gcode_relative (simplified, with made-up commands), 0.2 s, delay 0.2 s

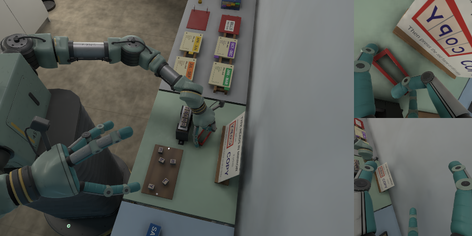R 430 -220 528, 88 43 -20, 47 -82 32, 142, tips 0 -82 147, 71 41 147, -71 41 147. L 703 47 35, 40 -30 -87, 69 -52 50, 110, tips 0 -28 102, 69 -41 147, -69 -40 147. Camera 526 -412 959, 3 51 -86, 100 -6 0

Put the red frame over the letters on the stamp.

T2 G91 G1 X0.0 Y0.0 Z0.0 A0.0 B0.0 C0.0 S102.3
T2 M100 (thumb) 0.0 1.0 -1.3
T2 M100 (index) -2.0 1.5 0.0
T2 M100 (middle) 2.6 1.0 0.0
